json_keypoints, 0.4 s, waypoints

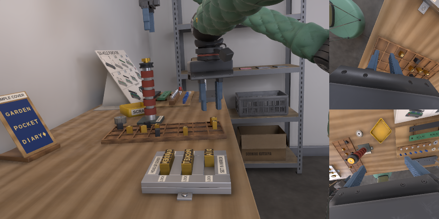R 766 -232 330, 0 0 -100, 0 -100 0, 110. L 568 117 86, 0 1 -100, 98 20 0, 29. Camera 610 861 234, 11 -97 -20, -99 -10 -7
{"right": {"points": [766.4, -231.4, 449.6, 766.2, -166.6, 329.5, 766.2, -296.6, 329.7]}, "left": {"points": [567.4, 115.5, 206.3, 591.6, 121.6, 86.4, 543.7, 111.9, 86.2]}}

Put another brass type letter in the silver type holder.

{"right": {"points": [766.5, -232.7, 449.0, 766.5, -167.9, 328.9, 766.5, -297.9, 329.1]}, "left": {"points": [558.2, 23.5, 192.9, 582.1, 31.3, 73.0, 535.7, 16.2, 72.8]}}
